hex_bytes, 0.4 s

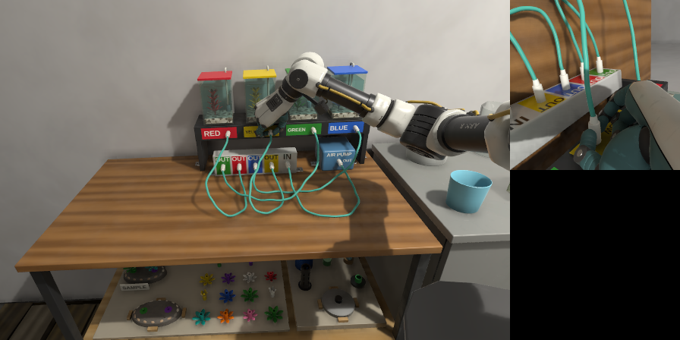R 32 343 858, -4 80 59, -89 25 -39, 0, tips 28 42 104, 18 60 107, 7 45 63, -10 43 56, -22 41 51. Base. Camera 466, -2 48 88, 100 4 0

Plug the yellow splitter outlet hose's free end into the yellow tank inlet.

8118207F385B7F7874FFF83D74789F7C88F88B8800800800800800800800800800800800800
